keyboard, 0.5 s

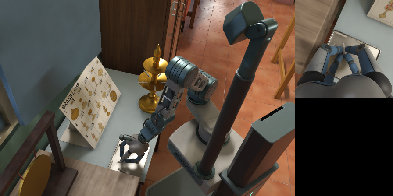R -21 1171 730, -48 88 -8, 50 34 79, 14, tips 0 -17 158, 17 0 158, 0 17 158, -17 0 157. Base. Camera 1217, 5 72 69, 100 -7 0

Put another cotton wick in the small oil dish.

> d2 f22 s1 e1
